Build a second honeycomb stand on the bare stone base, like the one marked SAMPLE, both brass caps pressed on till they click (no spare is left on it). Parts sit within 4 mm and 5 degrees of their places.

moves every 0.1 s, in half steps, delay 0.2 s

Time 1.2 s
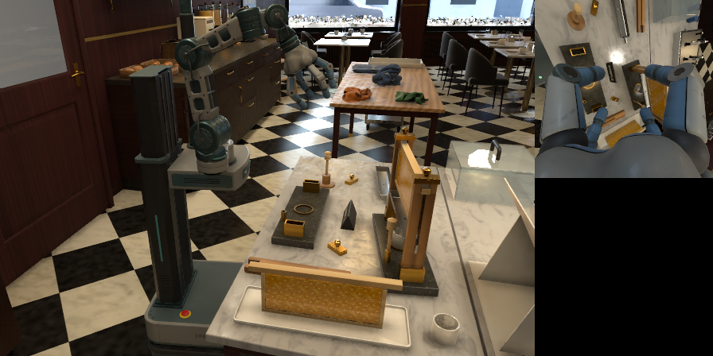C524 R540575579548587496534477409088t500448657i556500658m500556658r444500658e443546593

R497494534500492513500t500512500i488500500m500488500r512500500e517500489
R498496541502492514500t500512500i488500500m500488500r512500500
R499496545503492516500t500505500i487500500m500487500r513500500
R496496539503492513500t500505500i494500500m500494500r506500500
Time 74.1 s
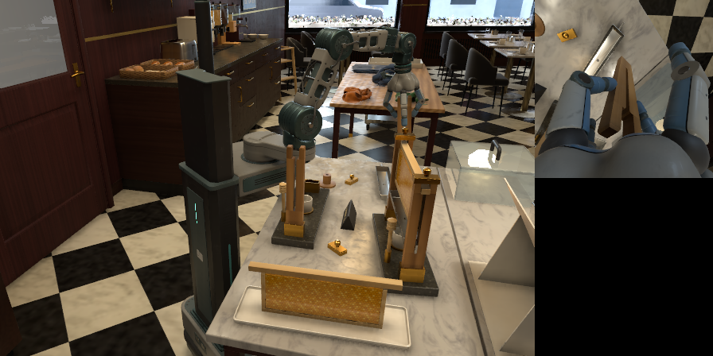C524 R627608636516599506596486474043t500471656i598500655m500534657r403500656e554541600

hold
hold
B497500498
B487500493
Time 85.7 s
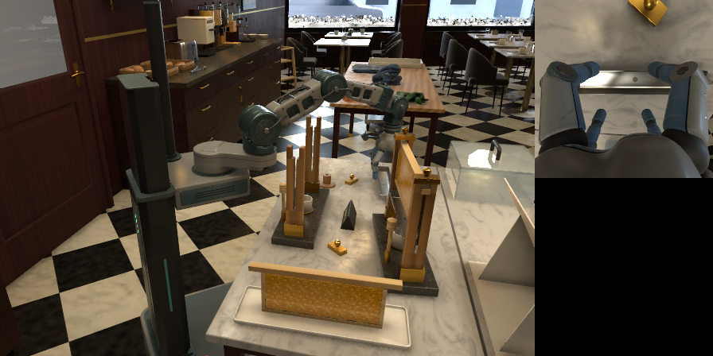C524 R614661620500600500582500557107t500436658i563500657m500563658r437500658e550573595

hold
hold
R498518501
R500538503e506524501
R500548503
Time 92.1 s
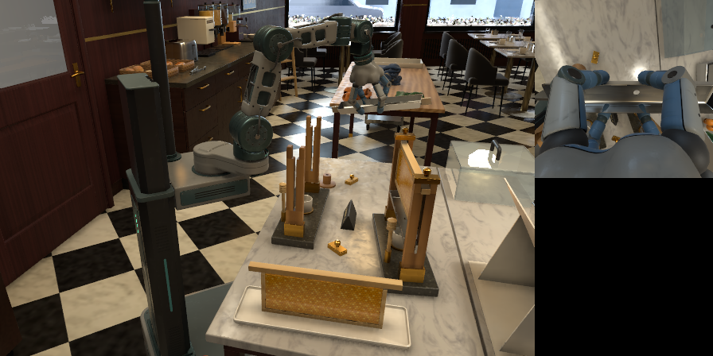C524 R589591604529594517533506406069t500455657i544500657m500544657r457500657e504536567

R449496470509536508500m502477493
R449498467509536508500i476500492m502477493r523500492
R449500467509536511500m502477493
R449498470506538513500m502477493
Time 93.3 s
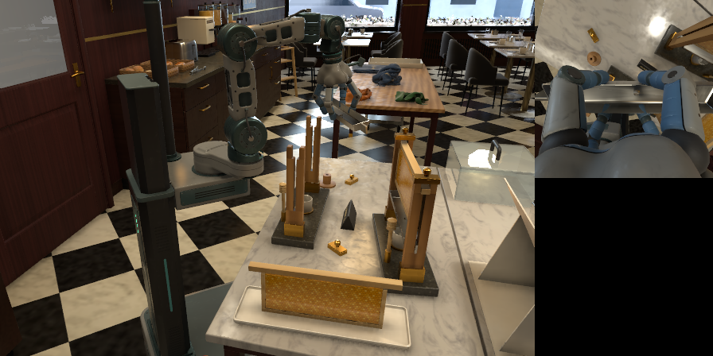C524 R556590584515599508451514414069t500455657i544500657m500544657r457500657e479533554

R443496467496536517500m502477493
R444494464496534514500m502477493e473502481
R456492472498524510500m502477493e479500478
R471494480499516506500m502477493e486498483
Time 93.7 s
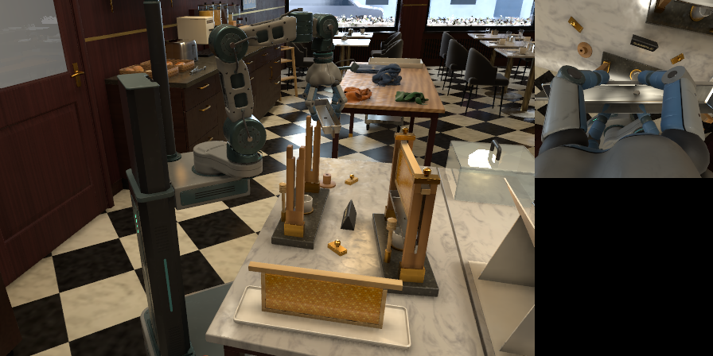C524 R544590577506600503429506430069t500455657i544500657m500544657r457500657e473534552

R484496487498512504500m502477493e492498484
R484496490498510504500m503477493e493498482
R475496489498510504500m503477493e490498485
R476494486500512503500m503477493e487498490
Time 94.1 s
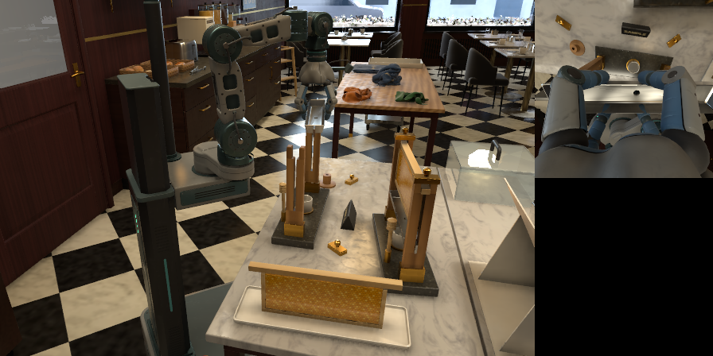C524 R538589572502600501420502440069t500455657i544500657m500544657r457500657e469534548

R484500487501510502500m503477493e492500494
R489514491501508502500m503477493
R489526491501508502500m503477493
R489528496501508502500m503477493e485516513
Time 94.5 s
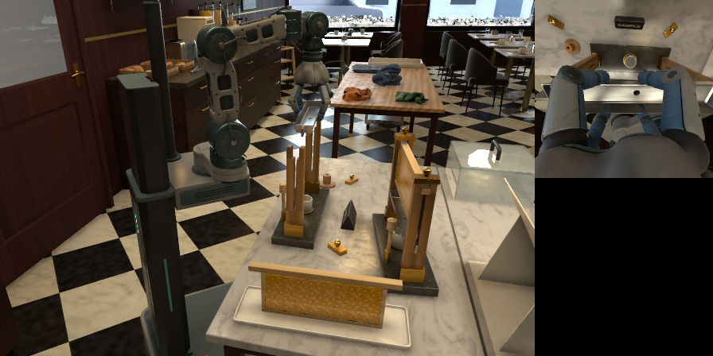C524 R533589570500600500416500446069t500455657i544500657m500544657r457500657e466533546

R493516501m503477493e503534541
Rm503477493e511528538
Rm503477493e514518530
Rm503477493e515518527
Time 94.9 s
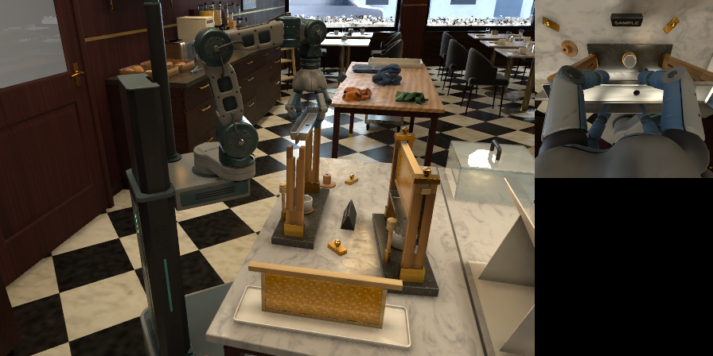C524 R532594569500600500414500450069t500455657i544500657m500544657r457500657e463535547

R501500502500500500500m503477493e503494487
Rm503477493
R496500498m503477493
R498502501m503477493
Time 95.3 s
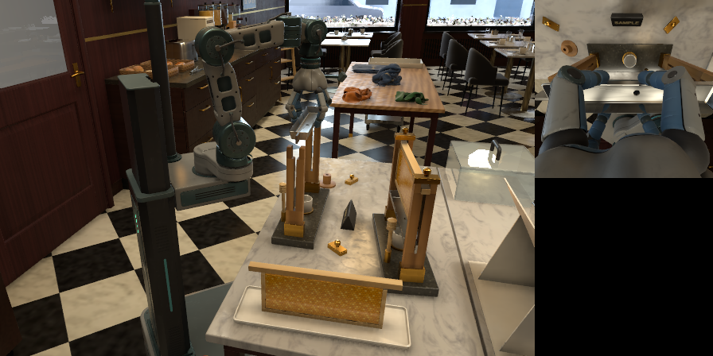C524 R532593569500600500413500450069t500455657i544500657m500544657r457500657e464535546

R497506503m503477493
R494508499m503477493
R497510500m504477493
R500510500m504477493
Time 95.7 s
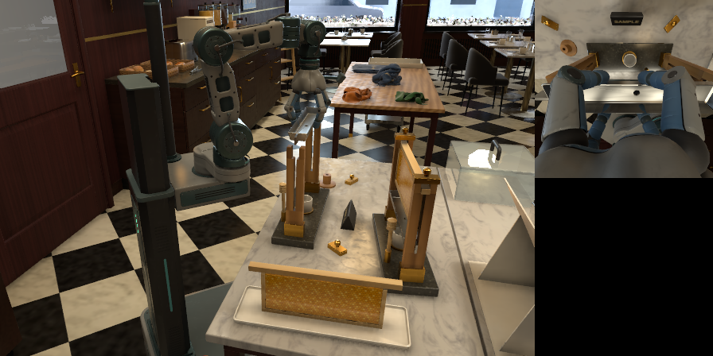C524 R531594569500600500413500450069t500455657i544500657m500544657r457500657e463535545

R500510500m504477493
R500510500m504477493
R500510500m504477493
R500510500m504477493
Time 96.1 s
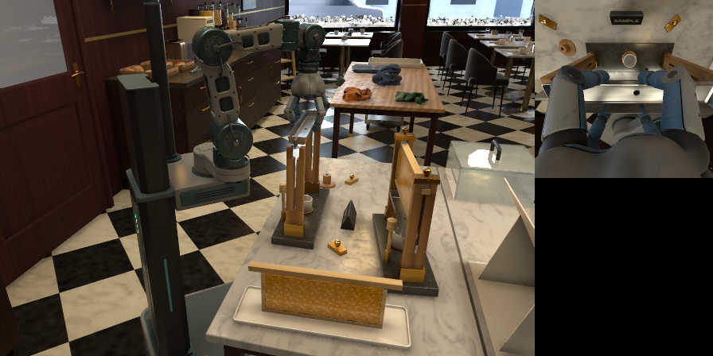C524 R531597569500600500413500450069t500455657i544500657m500544657r457500657e463535545

R498510501m504477493
R498510501m504477493
R500510500m504477493
R500510500m504477493
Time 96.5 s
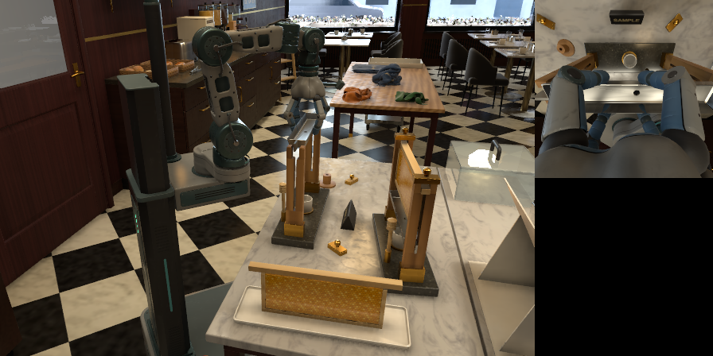C524 R531599569500600500413500450069t500455657i544500657m500544657r457500657e463535545

R500510500m504477493
R500510500m504477493
R500510500m504477493
R500510500m504477493
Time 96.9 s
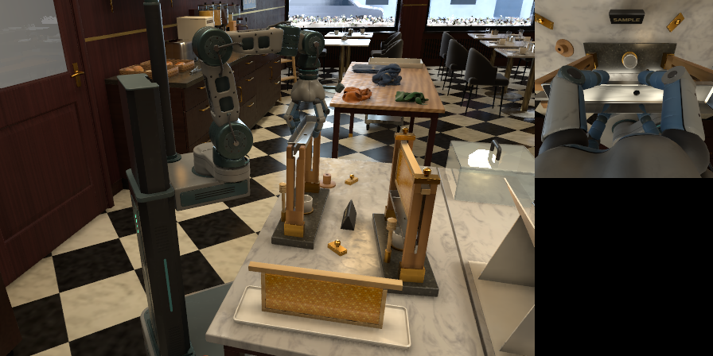C524 R531602569500600500414500450069t500455657i544500657m500544657r457500657e463535545

R500510500m504477493
R500510500m504477493
R500510500m504477493
R500510500m504477493
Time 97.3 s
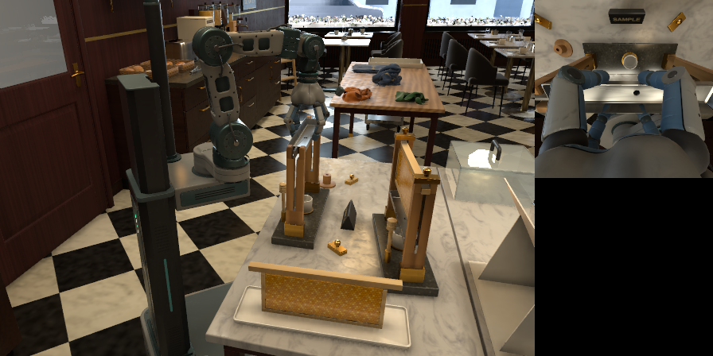C524 R531604569500600500414500450069t500455657i544500657m500544657r457500657e463535545

R500510500m504477493
R498508501m504477493
Rm504477493r522500493
Rm504477493
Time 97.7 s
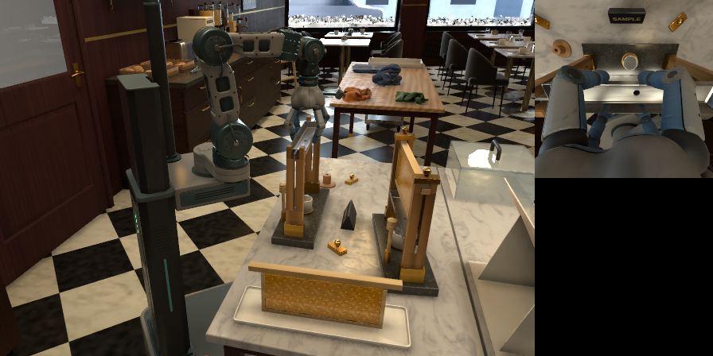C524 R531607569500600500414500450069t500455657i544500657m500544657r457500657e463535545

R500498500m504477493
Rm504477493
R500508500m504477493
R500532500m504477493
R500554500m504477493
R500564500m504477493
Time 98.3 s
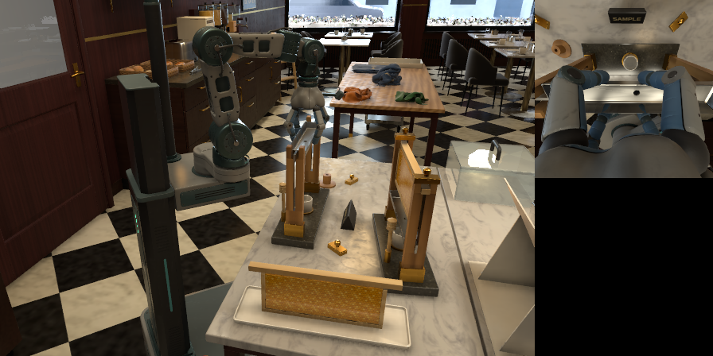C524 R531607569500600500414500450069t500455657i544500657m500544657r457500657e463535545

R500566500499498498500m504477493
R500566500m504477493
R502566499m504477493
R502566499m504477493
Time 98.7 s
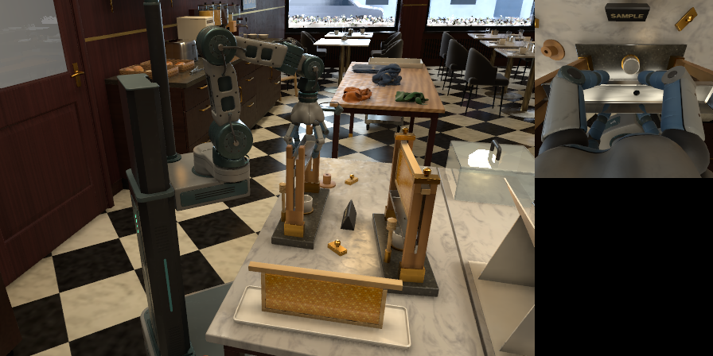C524 R531620569500600500414500449069t500455657i544500657m500544657r457500657e466534546

R500566500m504477493
R501566502i475500492m505477493
R503560500m505477493
R502546499m505477493
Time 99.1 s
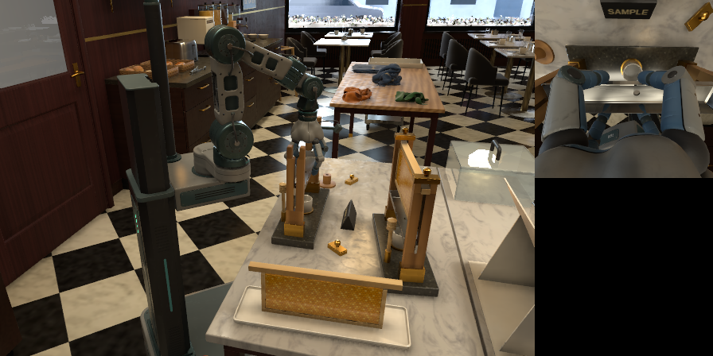C524 R531635569500600500414500449069t500455657i544500657m500544657r457500657e472534548

R500530500m505477493
R500514500m505477492
Rm505477493
Rm505477492
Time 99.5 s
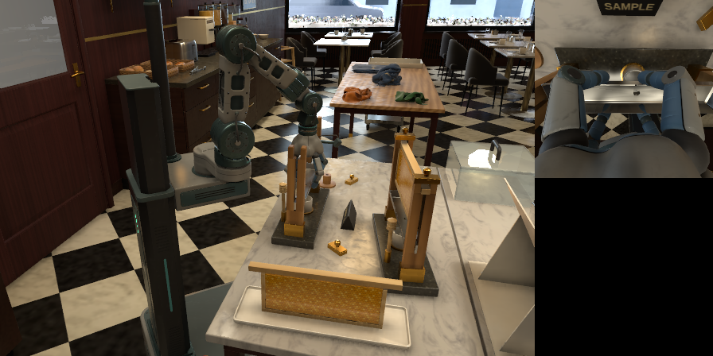C524 R531645569500600500414500449069t500455657i544500657m500544657r457500657e479534551

Rm505477493
R500500500t500511497i479500493m503480494r518500494
Rt500505499i491500498m502492498r508500498
Rt500499500i501500500m500501500r499500500
Rt500497500i503500500m500503500r497500500
Rt500495500i504500500m500504500r496500500
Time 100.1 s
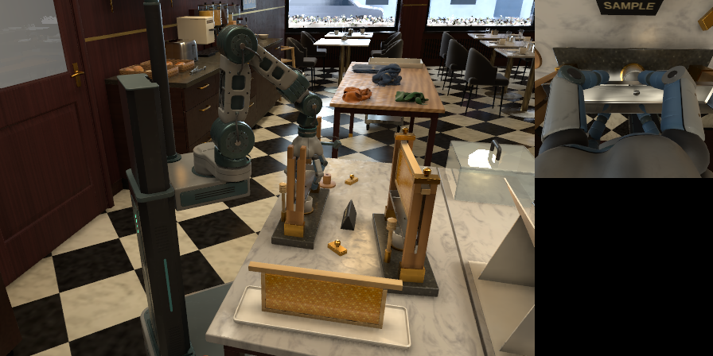C524 R531646569500600500414500449070t500455657i544500657m500544657r457500657e479534551

Rt500486500i515500500m500515500r484500500
Rt500485500i517500500m500517500r482500500
Rt500491500i511500500m500512500r487500500
Rt500498500i504500500m500504500r496500500
hold
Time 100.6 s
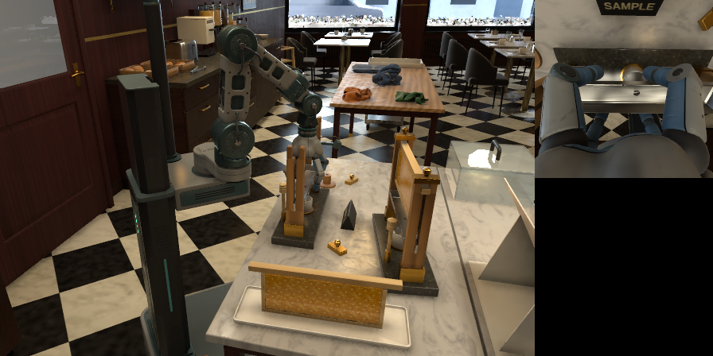C524 R532646569500600500414500449097t500441657i557500657m500557657r443500658e479534551

Ri499500500m500499500r501500500
Rr501500500
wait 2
R502466499t500510500i491500500m500490500r509500500
R505432493500496500500t500512500i488500500m500488500r512500500
R515412480500490497500t500512500i488500500m500488500r512500500
R527410464501482492500t500512500i488500500m500488500r512500500
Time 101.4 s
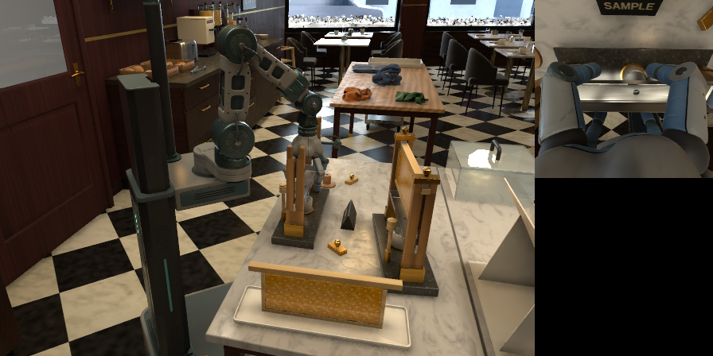C524 R532644569500600500414500449098t500441657i559500657m500559657r441500658e478534550

R538412452501478486500t500512500i488500500m500488500r512500500
R540414445500476482500t500502500i496500500m500497500r504500500
R542416444499474477500t500509498i485500496m500485496r515500496e461498488
R542416441498474476500t500502500i496500499m500496499r504500499
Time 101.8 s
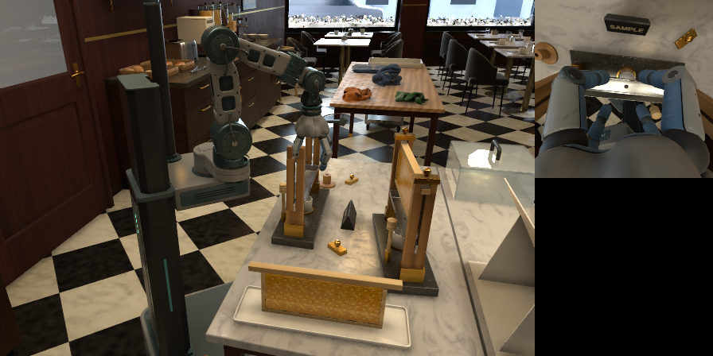C524 R537625563507600501420506440066t500458657i544500658m500544657r456500658e467534547

R541418437494474477500t500511497i484500495m500484495r516500495
R541424434489474478500t500498501i503500502m500503502r497500502
R539430428487472482500t500506498i492500498m500492498r509500498
R533436421485472489500t500496502i507500503m500506503r494500503
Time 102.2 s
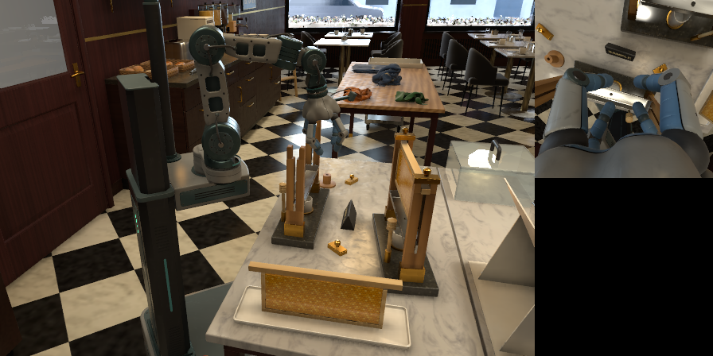C524 R546607550523597502435517426050t500464656i534500655m500534655r466500655e460534545

R528446412483472496500
R524456404480472498500
R516468398480472501500
R512480396480472501500
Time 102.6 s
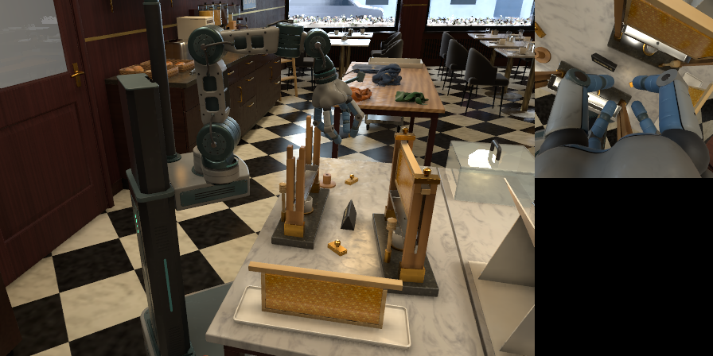C524 R554594534531595499454514412051t500464657i534500657m500534657r466500657e462534545

R508490394480472501500r499500500
R503496391480472504500e525508471
R497502390480472504500
R495508392481472505500
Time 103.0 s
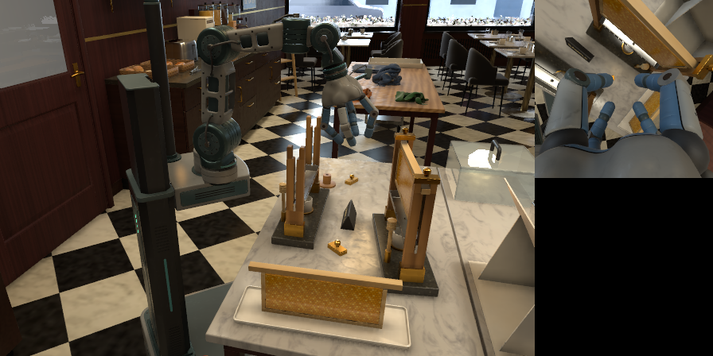C524 R556589512531595492474501404055t500463657i537500658m500537657r463500658e469534542

R490516394481472505500
R485526398481472508500
R476536403482472510500
R473546408485472510500
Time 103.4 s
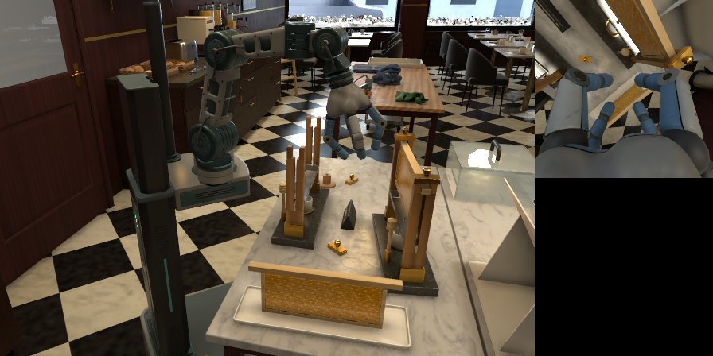C524 R555590488530595486495487401055t500463657i537500658m500537658r463500658e474536535

R465556415490474516500
R460564421495474522500
R461570431503474526500
R460574437508476525500
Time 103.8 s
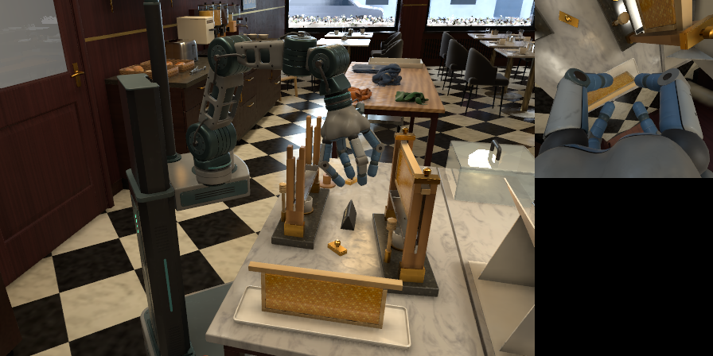C524 R549600468524595482517478404055t500463657i537500658m500537658r463500658e478539527

R457576439512476524500
R456578441514476523500e530556433
R457580442513476518500
R459580448510480512500
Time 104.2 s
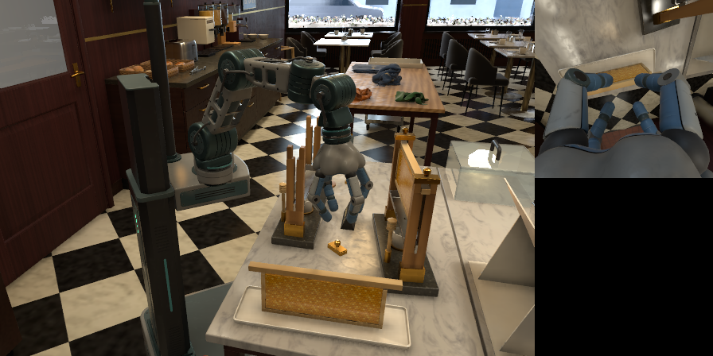C524 R540615455509599491538488408055t500463657i537500658m500537658r463500658e486547514

R472572466505486506500
R487560485503490503500
R496534495
R499512498
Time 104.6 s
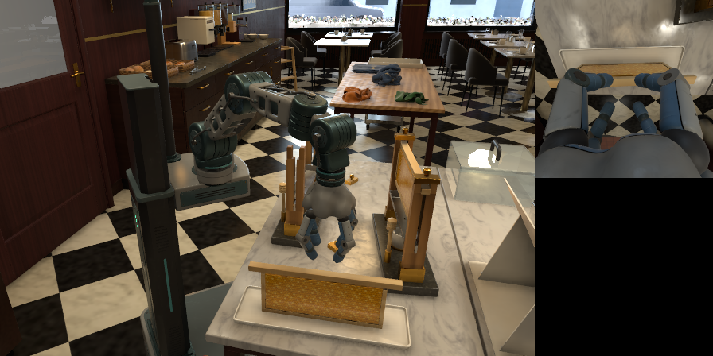C524 R531632444500600500552500414055t500463657i537500658m500537658r463500658e489558503

hold
hold
hold
R501524502
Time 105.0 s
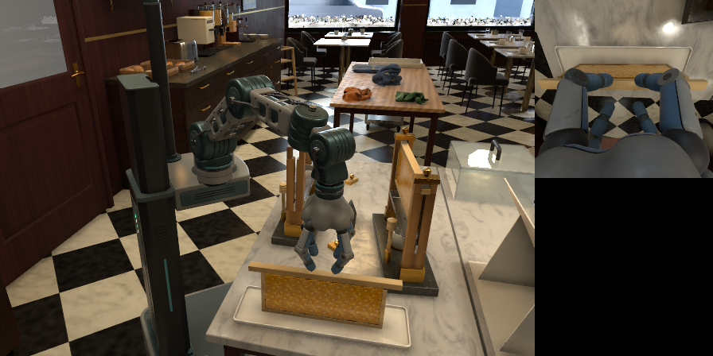C524 R531636444500600500554500416055t500463657i537500658m500537658r463500658e490560501

R500548503
R498554501497500500500
R498544501
R501524502
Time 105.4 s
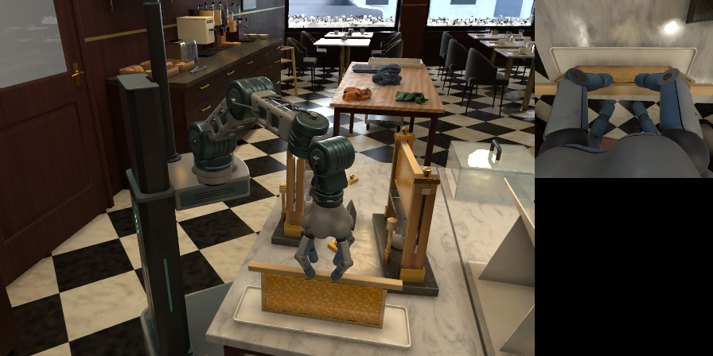C524 R531643444500600500553500415055t500463657i537500658m500537658r463500658e490561501

hold
R500500500
hold
hold
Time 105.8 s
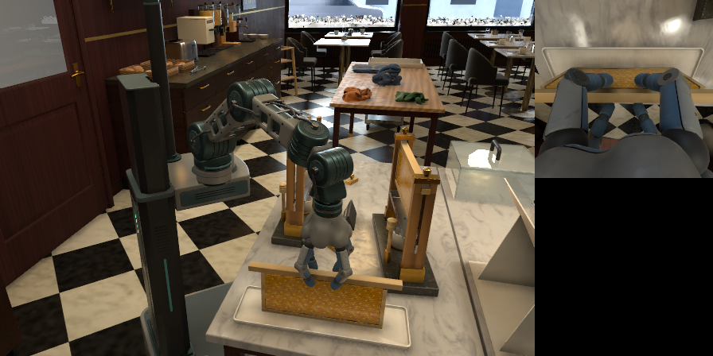C524 R531647444500600499553499416055t500463657i537500658m500537658r463500658e490562501

Rt500505500i495500500m500495500r506500500
hold
Rt500505500i495500500m500495500
Rt500505500i495500500m500495500r506500500
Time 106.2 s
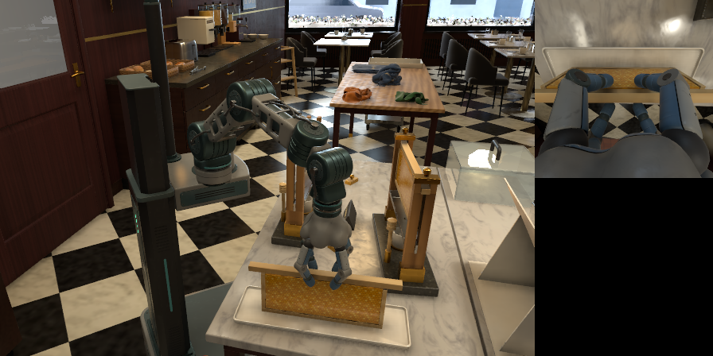C524 R531647444500600499554499416050t500465658i535500658m500535658r465500658e490561501

Rt500505500i495500500m500495500r505500500
Rt500505500i495500500m500495500r506500500
Rt500505500i495500500m500495500r501500500
Rt500500499i494500500m500500499
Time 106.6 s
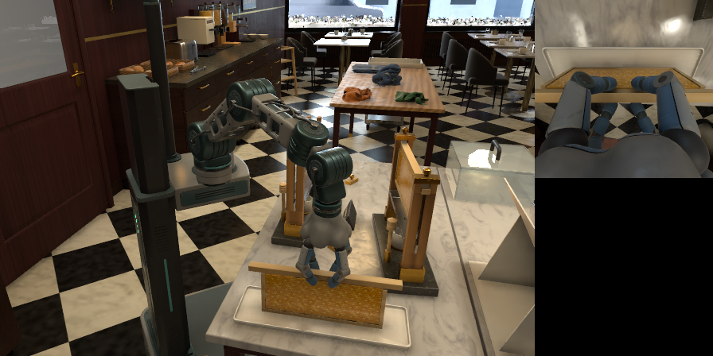C524 R531647444500600499553499416038t500471658i529500658m500529658r471500658e490561501

Rt500505498i493500497m500492497r509500497
Ri493500497r511500496
Ri493500496m500492497
Rt500504499i493500497m500492497
Rt500505498i492500496r509500496
Rt500506498i491500496m500490496r510500496
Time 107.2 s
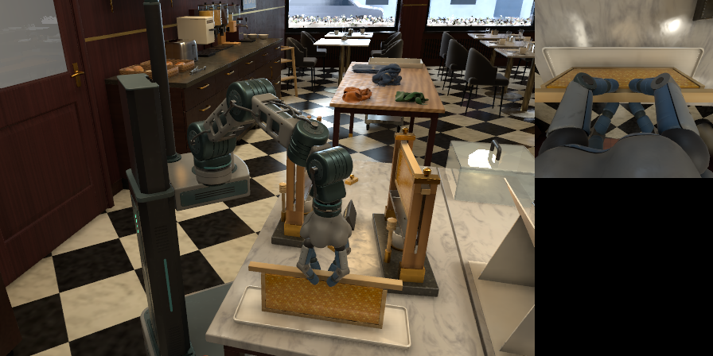C524 R531647444500600499554499416030t500476657i524500656m500525657r475500657e490561501

Ri490500496m500489496r511500496
Rt500507497i489500496m500488495r513500495
Ri488500495m500487495r514500494
Rt500508496i487500494m500486494r515500493
Rt500509496i486500494m500485493r516500493
Ri485500493m500484493r517500492
Rt500510496i484500493m500483492r518500492
Rt500511495i483500492m500482491r519500491e515490503
Ri482500491m500481490r520500490e525484508
Rt500512494i481500490m500480489r521500489e526486509
Rt500513494i480500490m500479489r522500489e527490511
Rt500514493i479500489m501478488r523500488e527494511
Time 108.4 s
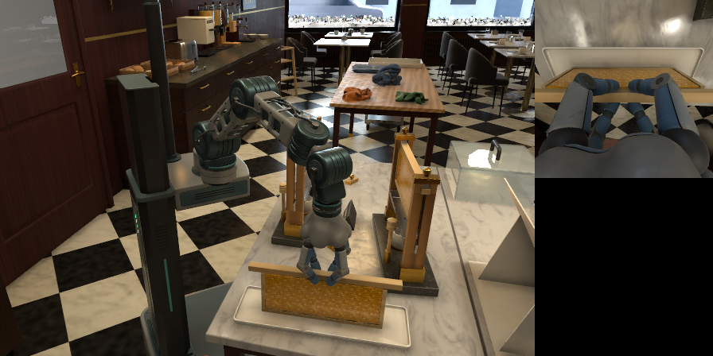C524 R531647444500600499553499416028t500476656i524500656m500524656r476500657e493560501

Ri478500488m501477488r524500487e527498511
Rt500515493i477500488m501476487r525500487e527500514
Rt500516492i476500487m501474486r526500486e534504516
Rt500517492i474500486m501473485r527500485e530508517
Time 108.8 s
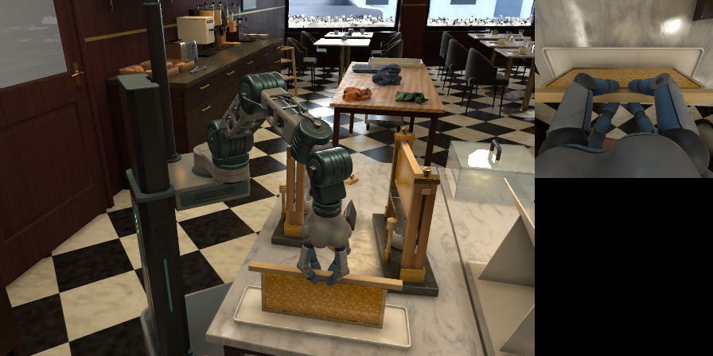C524 R531647444500600499553499415028t500476656i523500656m500524656r476500657e497558504

R500500500500500500500t500517491i473500485m501472484r528500484e524512514
Rt500518490r529500483e524516514
Rt500519490i472500483m501470482r530500482e522518513
Re520522515
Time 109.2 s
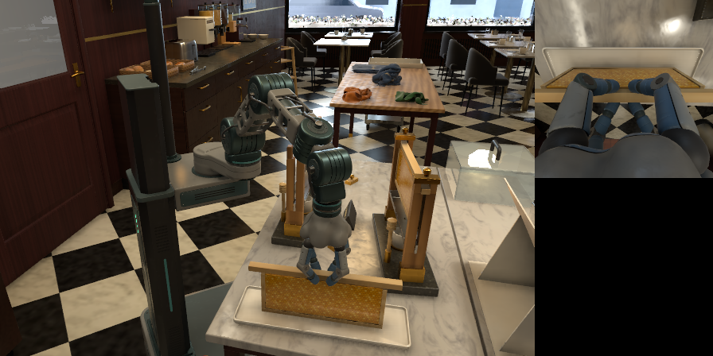C524 R531647444500600499553499415028t500477656i523500656m500524656r476500657e503559507

Re519526513
Re517530511
Re515532511
Re513536513
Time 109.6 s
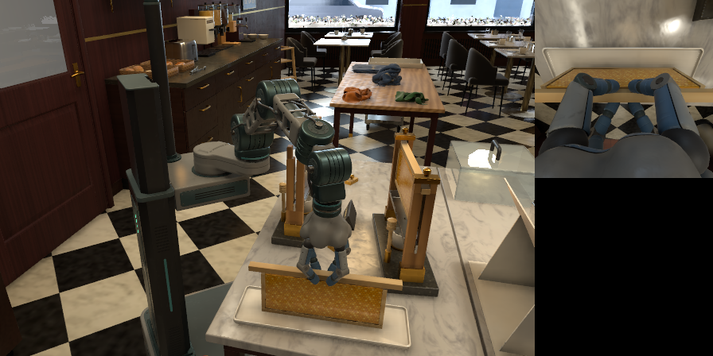C524 R531647444500600500553499415028t500477656i523500656m500524656r476500656e507564510

Re512542511
Re511544509
Re509548505
R500490500e505532506
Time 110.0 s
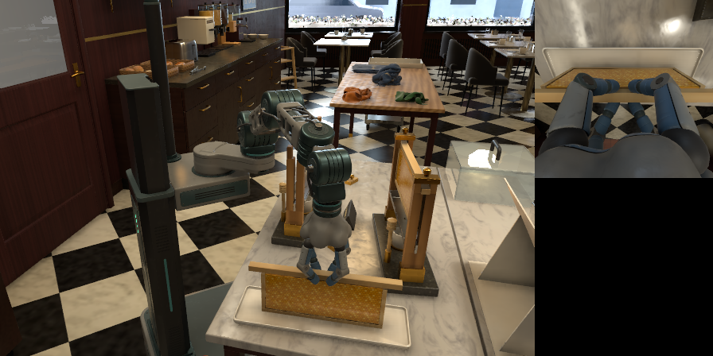C524 R531647444500600499553499415028t500477656i523500656m500524656r476500656e510571513

R500474500e501506504
R500450503500498500500e498482504
R495426507500494500500i471499484m501470482r531499482e497476505
R490408516497488500500m501470482
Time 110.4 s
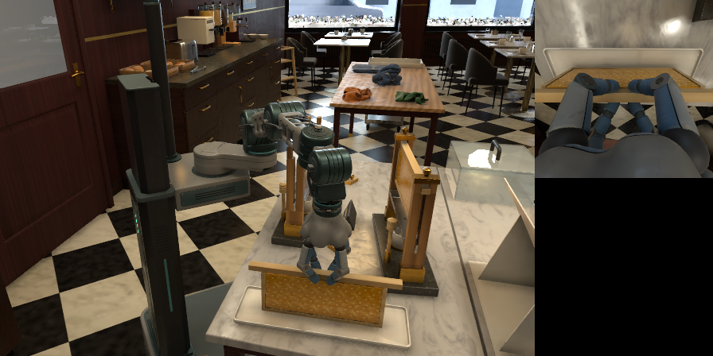C524 R531646444500600500554500416028t500477656i523500656m500524656r476500657e511578514

R483400527496482498500m501470482e503490529
R480396538497478497500m501469482e501488536
R478398542497476497500i471499483m501469482e491472536
R475396542495476497500i471499483m501469482e485448541
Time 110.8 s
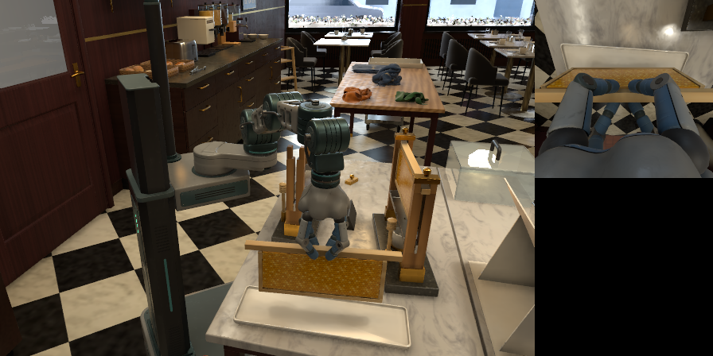C524 R529629447500600498560498420028t500477656i523500656m500524656r476500657e510574517

R471394543495474497500i471499483m501469482e484450540
R475392545496472498500i471499483m502469482
R475394542496472498500i471499483m502469481
R473396543497470500500i471499483m502469481
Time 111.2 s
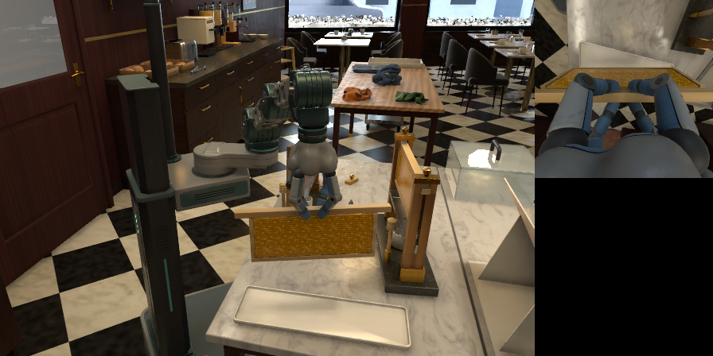C524 R524608456504600495574494433028t500477656i523500656m500524656r476500657e509567525

R475396545497470500500i471499483m502469481r531499481e481442527
R477400550498470501500m502469482e480432535
R478406560498470501500i471499483m502469481r531499481e479430546
R479414572498468501500i471499483m502469481r531499481e478432560
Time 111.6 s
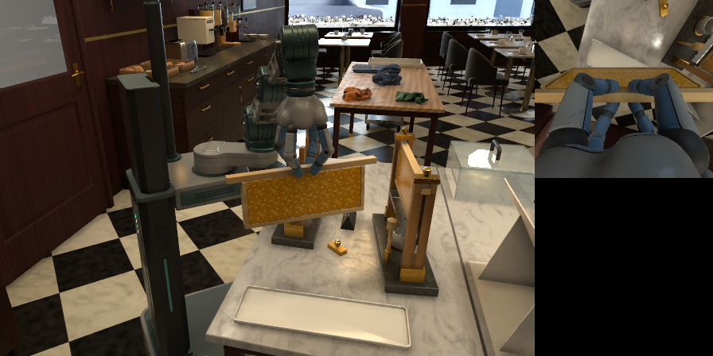C524 R519587464506600494586492450028t500477656i523500656m500524656r476500657e505556531

R482426585500468500500i471499483m502469481r531499481e481444571
R486440595501468502500i472499483m502469481r531499481
R491454601500468503500i471499483m502469481r531499481
R495468609498470501500i471499483m502469481r531499481
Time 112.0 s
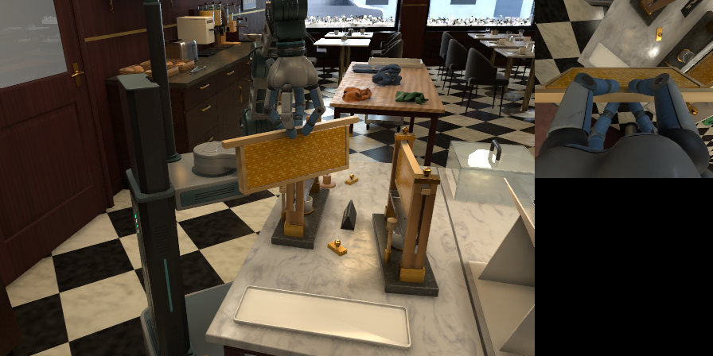C524 R515570479507600495596492472028t500477656i523500656m500524656r476500657e501543544

R497480612500470500500i471499483m502469481r531499481
R498488613501470502500i471499483m502469481r531499481
R499492611501470502500i471499483m502469481r531499481
R503492610501470502500i471499483m502469481r531499481
